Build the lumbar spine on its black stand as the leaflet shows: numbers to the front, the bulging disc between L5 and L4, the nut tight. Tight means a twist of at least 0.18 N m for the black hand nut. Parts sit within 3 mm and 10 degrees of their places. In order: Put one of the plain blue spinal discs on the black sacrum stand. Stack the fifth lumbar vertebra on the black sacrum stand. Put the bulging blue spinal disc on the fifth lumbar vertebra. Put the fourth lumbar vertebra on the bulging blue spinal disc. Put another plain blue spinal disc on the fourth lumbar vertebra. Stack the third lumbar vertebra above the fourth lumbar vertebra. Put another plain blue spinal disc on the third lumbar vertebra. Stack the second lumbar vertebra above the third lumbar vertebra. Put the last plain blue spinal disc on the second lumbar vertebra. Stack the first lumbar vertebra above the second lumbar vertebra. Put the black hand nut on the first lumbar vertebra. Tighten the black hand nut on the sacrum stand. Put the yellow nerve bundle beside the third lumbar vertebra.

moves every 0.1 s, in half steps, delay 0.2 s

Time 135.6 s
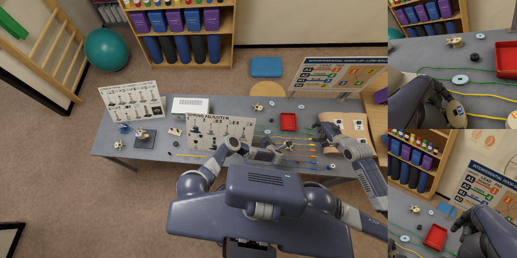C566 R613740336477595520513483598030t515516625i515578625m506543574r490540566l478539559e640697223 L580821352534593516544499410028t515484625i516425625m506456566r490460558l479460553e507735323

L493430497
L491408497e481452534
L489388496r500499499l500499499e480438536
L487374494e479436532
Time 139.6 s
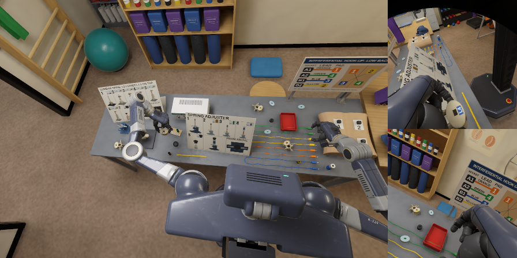C566 R612740336477595520513483598030t515516625i515578625m506543574r490540566l478539559e640697223 L419751355496593463401501512029t516484624i514425625m506455563r490457555l478458551e403699307

hold
hold
L504500497
hold
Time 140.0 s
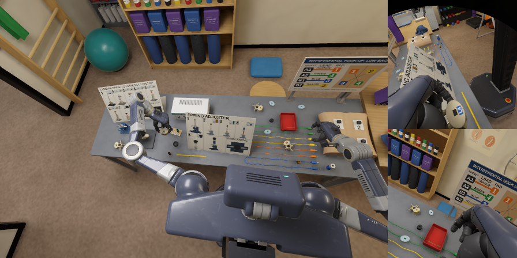C566 R612740336477595520513483598030t515516625i515578625m506543574r490540566l478539559e640697223 L419751355496593463401500512029t515484624i514425625m506455563r490457555l478458551e403698307

hold
hold
B501504500
B504514500
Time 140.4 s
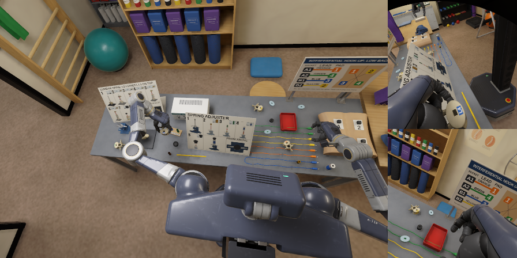C566 R612740336477595520513483598030t515516625i515578625m506543574r490540566l478539559e640697223 L419751355496593463401500512029t515484624i514425625m506455563r490457555l478458551e403699307

B507526501
Lt499482497 B510537502
B512546502
L492504501500500498500 B514554502
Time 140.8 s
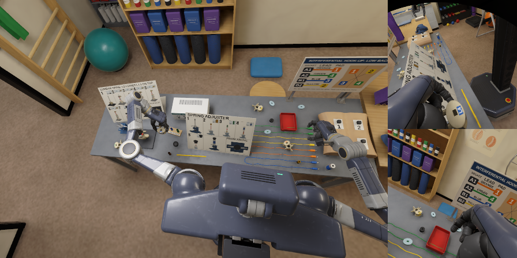C566 R606741339476595520513483598030t515516625i515578625m506543574r490540566l478539559e634697226 L413750358495593463401500512029t515484624i514425625m506455563r490457555l478458551e398699309

L498500498 B516558502
B516558502
B515556502
B514553502
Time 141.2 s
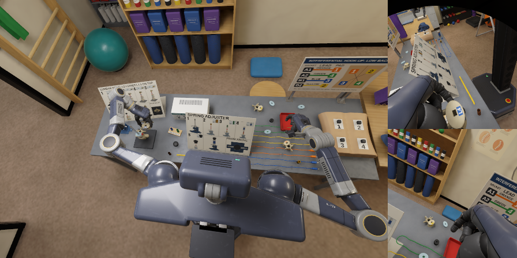C566 R580740349477595520512483598030t515516625i515578625m506543574r490540566l478539559e612697236 L388751367496593463401501512029t513484624i514425625m506455563r490457555l478458551e375699318

B512547501
B510537501
B507526501
B504515501
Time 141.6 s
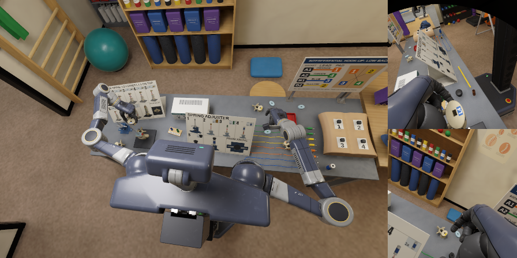C566 R558740359477595520512483598030t515516625i515578625m506543574r490540566l478539559e590697245 L365752376497593463401501511029t513484624i514425625m506455563r490457555l478458551e352699326

Lt502482497
hold
hold
hold
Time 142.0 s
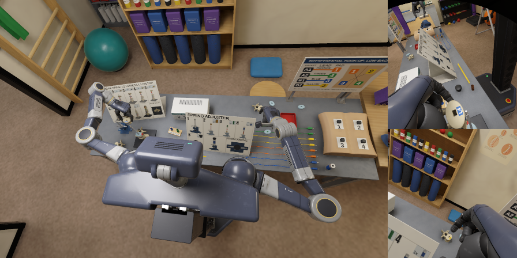C566 R553740361477595520512483598030t515516625i515578625m506543574r490540566l478539559e582697248 L360751378497593463401501511029t514484624i514425625m506455563r490457555l478458551e344699328

hold
hold
hold
hold
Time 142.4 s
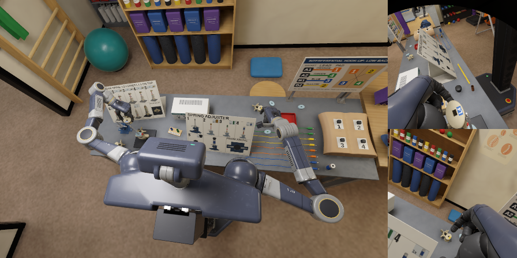C566 R553740361476595520512483598030t515516625i515578625m506543574r490540566l478539559e583697249 L360751377496593463401501511029t514484624i514425625m506455563r490457555l478458551e345699328

hold
L504498487
L505498479502502500500
L506498475
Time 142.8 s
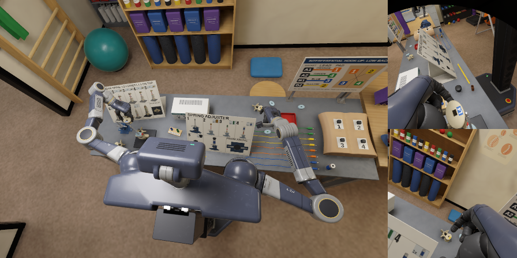C566 R554740361476595520512483598030t515516625i515578625m506543574r490540566l478539559e583697249 L360751377496593463401501511029t514484624i514425625m506455563r490457555l478458551e345699328

L506498477500502502500
L503502483
L503504491
L501506496
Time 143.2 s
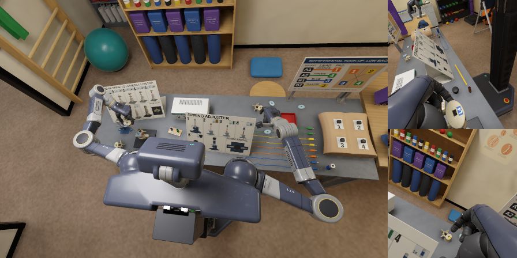C566 R553740360476595520512483598030t515516625i515578625m506543574r490540566l478539559e583697249 L361751372495593463401500513029t514484624i514425625m506455563r490457555l478458551e342698324

L500506498
L500506498
L500506498
L500506498
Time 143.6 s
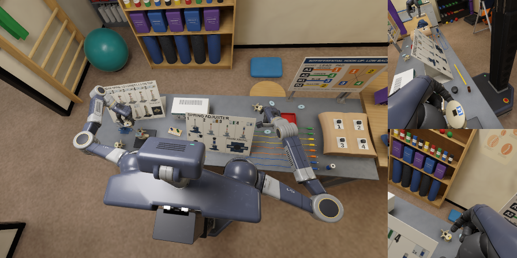C566 R553740361476595520512483598030t515516625i515578625m506543574r490540566l478539559e583697249 L362753372495593463401500513029t514484624i514425625m506455563r490457555l478458551e342699323

L502506498
hold
hold
L500498498502500500500
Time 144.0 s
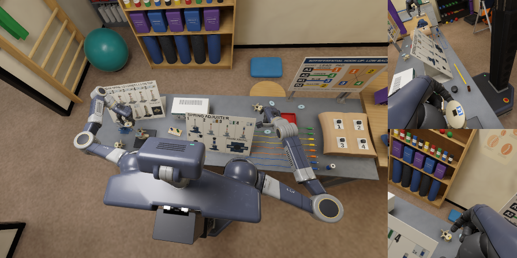C566 R553740361476595520512483598030t515516625i515578625m506543574r490540566l478539559e583697249 L362754372495593463401500513029t514484624i514425625m506455563r490457555l478458551e342700323

hold
L500500498
L500506498
L500512498
L500516498e501504506
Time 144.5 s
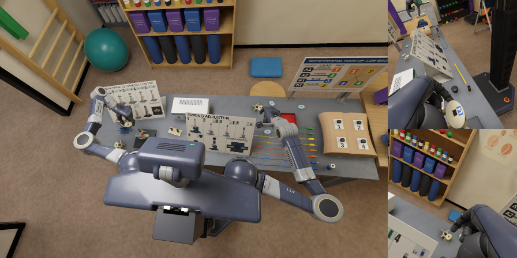C566 R553740361476595520512483598030t515516625i515578625m506543574r490540566l478539559e583697249 L362754372495593464401500513029t514484624i514425625m506455563r490457555l478458551e342700323

L500514498e503502506
L500514498e501506504
L500516498e503510506
L500524498500500500500
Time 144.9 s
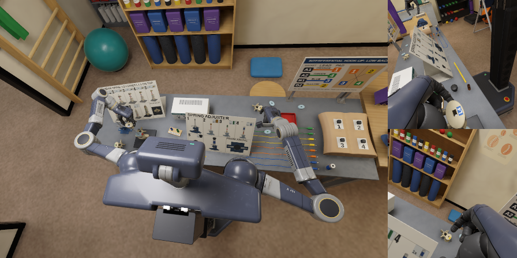C566 R553740361477595520512483598030t515516625i515578625m506543574r490540566l478539559e583697249 L361758372495593464401500513029t514484624i514425625m506455563r490457555l478458551e342701323

L501538496
L502548498
L500560498498500498500
L500566498e510532512
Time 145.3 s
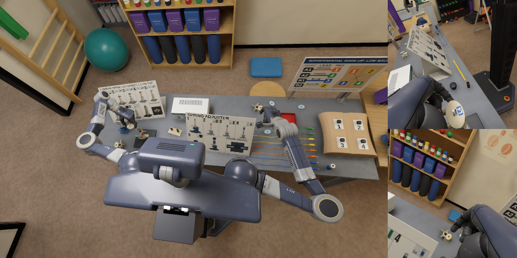C566 R553740361476595520512483598030t515516625i515578625m506543574r490540566l478539559e583697249 L361764372495593464401500513029t514484624i514425625m506455563r490457555l478458551e342704324

L500566498e510528511
L500558498e510528509
L502552498e510528511
L500540498
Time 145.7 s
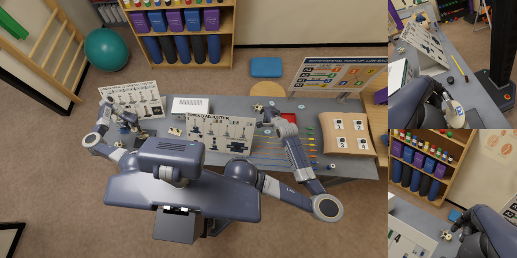C566 R553740361477595520512483598030t515516625i515578625m506543574r490540566l478539559e583697249 L361778372496593462401501512029t514484624i514425625m506455563r490457555l478458551e344712326

L500526498
L502516498
L502508498502498502500
L500502498
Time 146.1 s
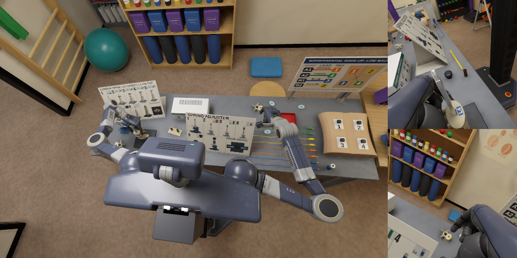C566 R553740361476595520512483598030t515516625i515578625m506543574r490540566l478539559e583697249 L361788372496593462401501513029t514484624i514425625m506455563r490457555l478458551e346717328

hold
hold
hold
hold
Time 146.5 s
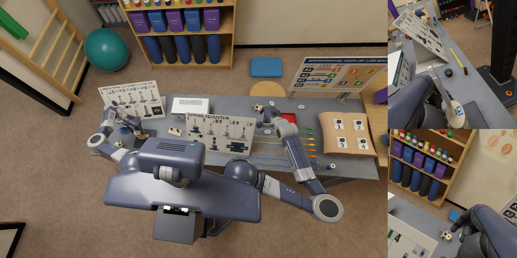C566 R553740361476595520512483598030t515516625i515578625m506543574r490540566l478539559e583697249 L361789372496593463401500512029t514484624i514425625m506455563r490457555l478458551e346718327

Le503526495
Le505540493
Le507540493
Le509540494
Le512540498
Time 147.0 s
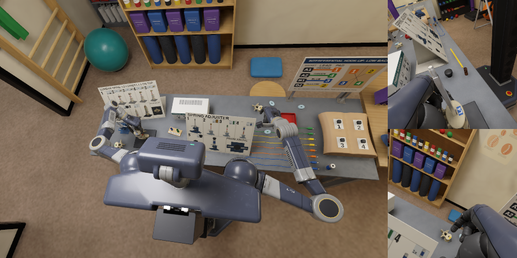C566 R553740361476595520512483598030t515516625i515578625m506543574r490540566l478539559e583697249 L361789372496593463401500512029t514484624i514425625m506455563r490457555l478458551e346722326

Le514538500
R504500499 Lt501486498i502514498e514532502
R523502506498498500500 Lt501495500i501505500
R547504516498496502500 Lt500501500i500499500
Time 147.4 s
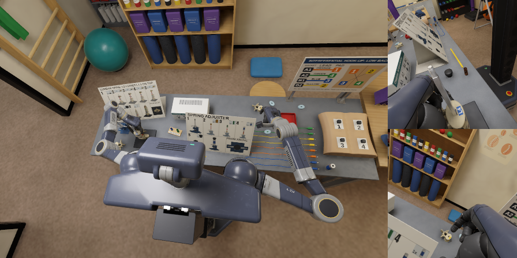C566 R554740361477595520512483598030t515516625i515578625m506543574r490540566l478539559e583697249 L361789372496593463401500512029t514484624i514425625m506455563r490457555l478458551e348731324

R571516525497494505500 Lt500502500i500498500
R586532530495492505500 L502498498t500503500i500497500
R582552529495492505500e513546540 L502490500500498500500t500504500i500497500
R569570525495492505500 L500480502t501510500i500490500m500501505r500501504l500502503e496490503
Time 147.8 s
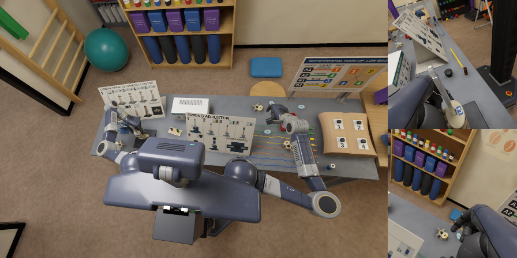C566 R566743365474595516508485599030t515516625i515578625m506543574r490540566l478539559e584703252 L361789372496593463401500512032t514486624i514423625m506455563r490457555l478458551e349733324

R554584519494492503500 L499466504500492498500t501507500m500502507l500501503e496488501
R543594515494492503500 L499452506502486498500m500502507r500502507l501502505
R532600509492492503500 L499440508502478498500m500500506r500501503l501501502
R524598508494492503500 L498430511502472498500m500499504r500500502l500500502
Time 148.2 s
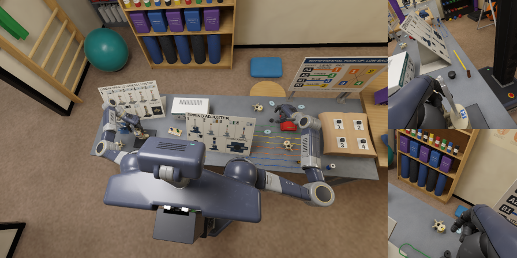C566 R580760370469594510502490599030t515516625i515578625m506543574r490540566l478539559e586714261 L361783373498593463400501507044t515494624i514413626m506457568r490458559l478459553e348731324

R517600505494494503500e490550536 L498428512503468495500i501500500m500499503r500500502l500500502
R513602504494494503500e490542538 L498428512503466495500
R509604503496494503500e486546539 L498428512503464495500r500500502
R504602501496494501500 L500430512503464495500r500500502l500500502
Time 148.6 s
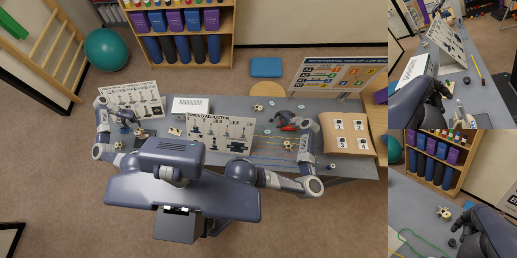C566 R585783372465594503497495600030t515516625i515578625m506543574r490540566l478539559e585727270 L362768376508594466401503485045t515495624i515413626m506457573r490459563l478460557e346729320

R502592500496496501500 L502432510504466497500
R502580500496496501500 L502434510504464497500e487488472
R502560500496496501500 L505438507506464497500r500500501l501501501e486488474
R500538500 L509442507506466497500e489494471
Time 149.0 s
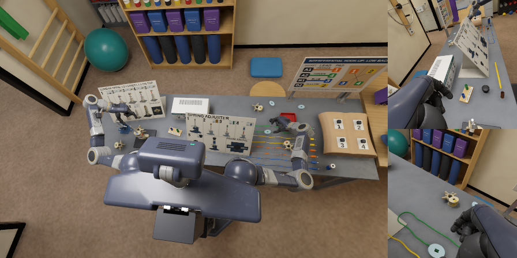C566 R586805372463593499492498600030t515516625i515578625m506543574r490540566l478539559e581737278 L362753380519594472409506459045t515495624i515413626m506457574r490459565l478460559e343726315

R500518498 L513444504504464497500
L519448503504464499500
L525456502506464499500
L530464499506464499500
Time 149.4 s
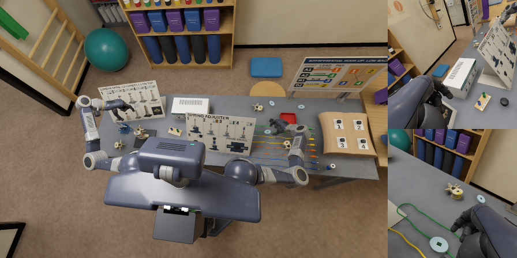C566 R586812373463593497491500600030t515516625i515578625m506543574r490540566l478539559e579741282 L365740382527595481424509436045t515495624i515413626m506457574r490459566l479461560e340724308

L540474495504464499500e498510462
L549480492504464499500e499512460
L557490489506466499500e502518461
L561500486506466499500e504520463
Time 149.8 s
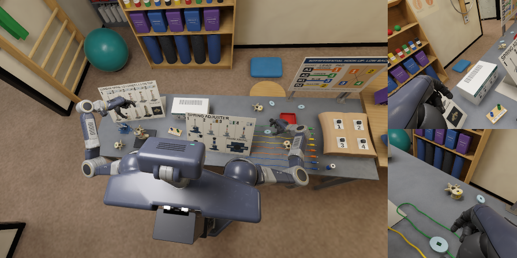C566 R586812373463593497491500600030t515516625i515578625m506543574r490540566l478539559e579741282 L373733382530595493444512418045t515495624i515413626m506457574r490459566l479461560e339726301

L555510487504464501500e504516465
L549518488504464501500
L537524490504468499500
L523528492504472499500
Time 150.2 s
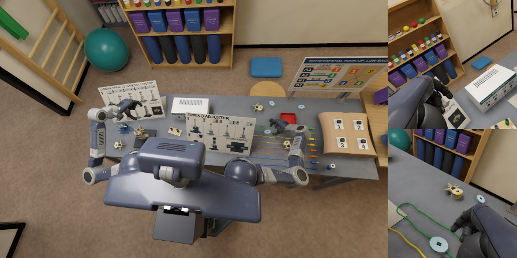C566 R586812373463593497491500600030t515516625i515578625m506543574r490540566l478539559e579741282 L385734380530595505468515406045t515495624i515413626m506457574r490459566l479461560e339729292

L511528494504480501500
L505522495502486502500
hold
R500500498 L498502498500498500500
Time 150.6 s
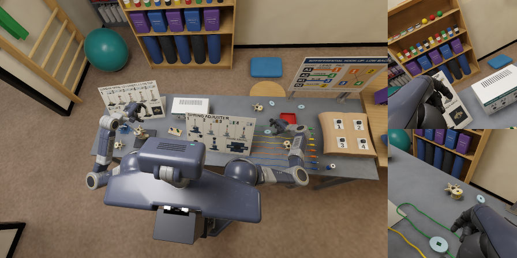C566 R586812373463593497491500600030t515516625i515578625m506543574r490540566l478539559e579741282 L390740379528595513486518402045t515495624i515413626m506457574r490459566l479461560e342734287

L498500498
hold
hold
hold
R500498500
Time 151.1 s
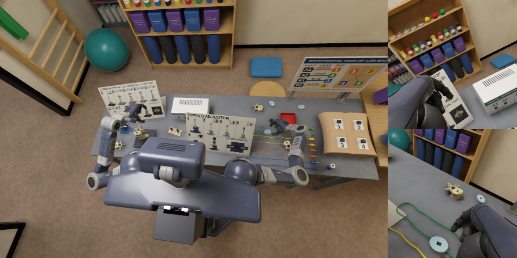C566 R586812373463593497491500600030t515516625i515578625m506543574r490540566l478539559e579741282 L390740379527595514489517402045t515495624i515413626m506457574r490459566l479461560e342735286

R502498500
hold
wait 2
R494504499
R488510502
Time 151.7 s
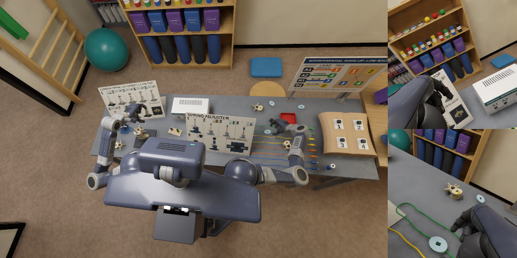C566 R586812373463593497491500600030t515516625i515578625m506543574r490540566l478539559e579741283 L390740379527595514488517402045t515495624i515413626m506457574r490459566l479461560e342735286

R483518505
R481522505500502500500
R483526505
R486528502e494508511
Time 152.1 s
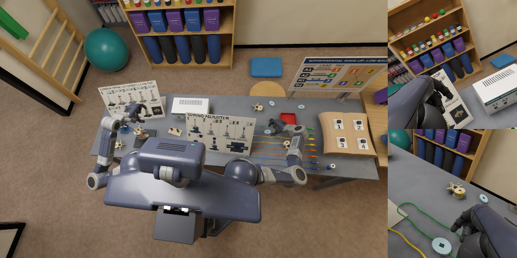C566 R583816374463593497491500600030t515516625i515578625m506543574r490540566l478539559e578743283 L390740379527595514488517402045t515495624i515413626m506457574r490459566l479461560e342735286

R494526501
R500520498
R500514498
R498510498
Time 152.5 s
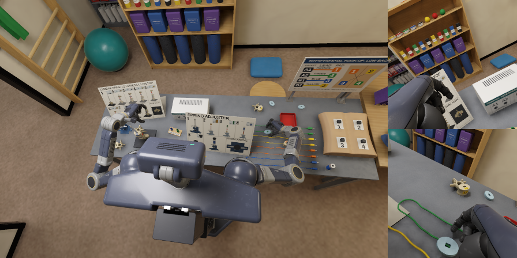C566 R581822375463593497492500600030t515516625i515578625m506543574r490540566l478539559e576745285 L390740379527595514488517402045t515495624i515413626m506457574r490459566l479461560e342735286

hold
hold
Rt499500500
hold
Rt499504500i500496500
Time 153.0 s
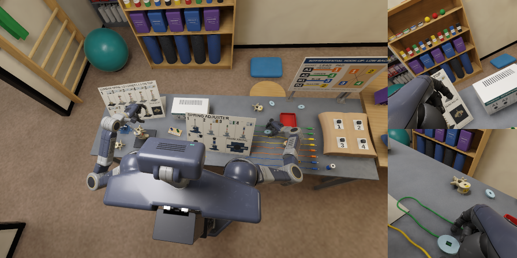C566 R581823375463593497492500600030t516515625i515578625m506543574r490540566l478539559e575746286 L390740379527595514488517402045t515495624i515413626m506457574r490459566l479461560e342735286

R500502498t499505500i500495500
Ri500495500
Rt499505500i500495500
Rt499505500i500495500
Rt499506500i500495500
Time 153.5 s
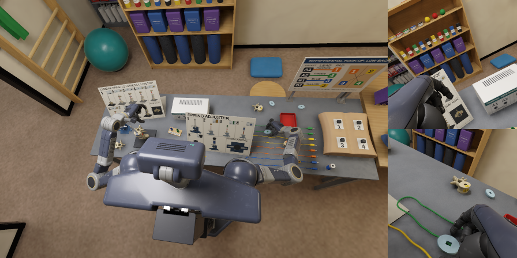C566 R581823374463593497492500600027t516517625i515573625m506543574r490540566l478539559e575746286 L390740379527595514488517402045t515495624i515413626m506457574r490459566l479461560e342735286

Ri500495500
Rt499507499i500495500
Rt499508499i500494500
Ri500494500
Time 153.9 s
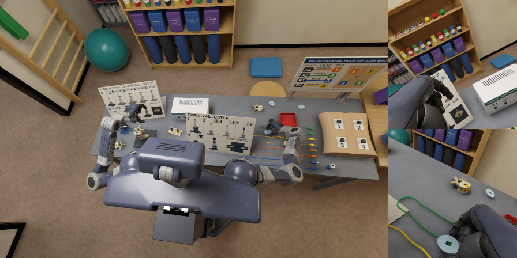C566 R581823374463593497492500600022t516519625i515568626m506543574r490540566l478539559e575746287 L390740379527595514488517402045t515495624i515413626m506457574r490459566l479461560e342735286

Rt499502499i500497499
Rt500507499i501494498m500500499r500500499l501500499
Rt500510498i501491497m500500497r500500497l501500497
hold
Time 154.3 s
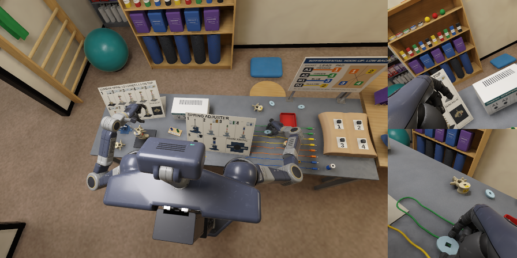C566 R581823375463593497492500600017t516522625i515565626m506543574r490540566l478539559e575746286 L390741379527595514488517402045t515495624i515413626m506457574r490459566l479461560e342735286

Rt500510498m500500497r500500497l501500497
R500500498m500500497r500500497l501500498
hold
Rm500500497r500500497l500500498
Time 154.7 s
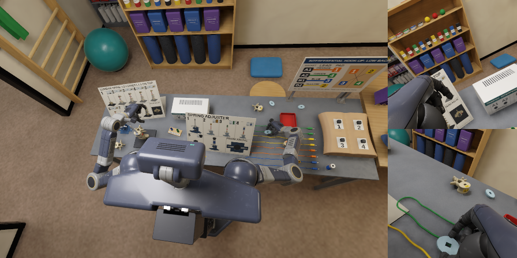C566 R581823375463593497492500600016t516523624i515564625m506544571r490540562l479539556e575746286 L390740379527595514488517402045t515495624i515413626m506457574r490459566l479461560e342735286

hold
Rm500500497r500501497l500500498
hold
Rm500500497l500501498
hold
Rm500501498r499501499l500501499
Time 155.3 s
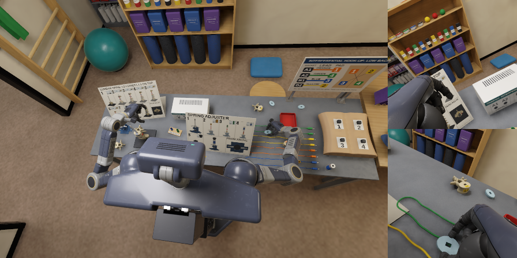C566 R581823375463593497492500600016t516523624i515564625m506544566r490541558l479539553e575746286 L390740379527595514488517402045t515495624i515413626m506457574r490459566l479461560e342735286

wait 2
R500492498m500501499r500501499l500501499
R500480498500502500500
R502464498t500507499i501494499r500501500l500501500
R502448498500502500500t500505499i501495499m500499502r500500502l501500502 L497498496
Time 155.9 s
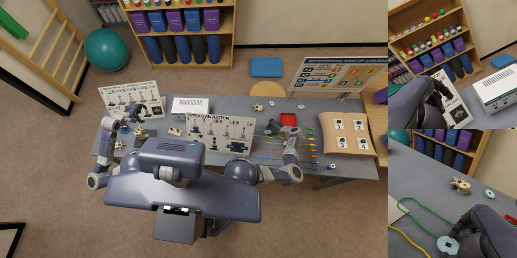C566 R581822374463593497492500600017t516523624i515564625m506545563r490542556l478541551e576746286 L390741380527595514488517402045t515495624i515413626m506457574r490459566l479461560e342735286

R504430499500504502500m500499504r500499503l501499503e523464478
R506414499500506502500m500499504r500499503
R506402499500508500500l500499502 L500500498
R508396499500510500500e526446473
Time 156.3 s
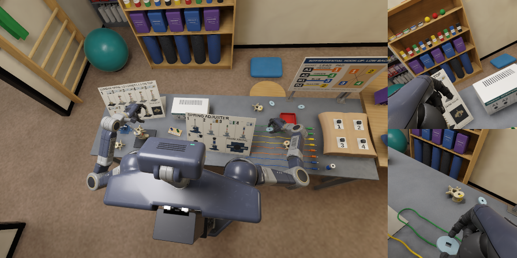C566 R582809375462593498495500600017t515523624i515565626m506544565r490542558l479541553e579741281 L390740379527595514488517402045t515495624i515413626m506457574r490459566l479461560e342735286

R508394499500510500500e525442478
R506396499500510500500t501507499i501493498e519444479
R500396500500510502500t501508499i501492498m500500499r500500499l501501499e518440485
R490396504500510502500t501509499i501492498r500501498l501501498
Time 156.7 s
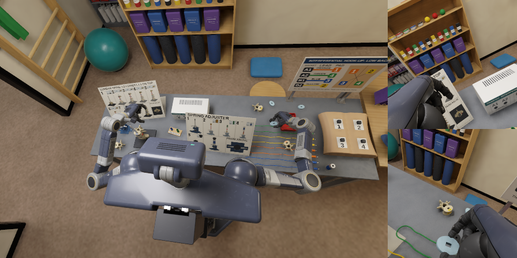C566 R584786375463593501502500600017t515523624i515565626m506544567r490542560l478540554e585729275 L390740379527595514488517402045t515495624i515413626m506457574r490459566l479461560e342735286

R473400507500512500500t501510498i501491497m500501498
R455408510500514500500m500501498r500501498l500501498
R435424513500516502500t501509498i501492498e508432499
R420438517500516502500i501491498m500500499 Le498494498
